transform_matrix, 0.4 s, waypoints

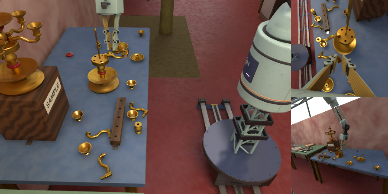R 820 -164 181, 0 30 -95, 95 -30 -9, 21. Base. Camera 595 912 784, 3 -74 -67, -100 -4 0
matrix: 0.312 0.950 -0.001 0.820 0.907 -0.298 0.299 -0.164 0.283 -0.094 -0.954 0.181; gripper: 0.021
base: 0.000 0.000 0.000

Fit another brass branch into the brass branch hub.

matrix: 0.388 0.914 -0.120 0.908 0.908 -0.402 -0.121 -0.158 -0.159 -0.062 -0.985 0.244; gripper: 0.000
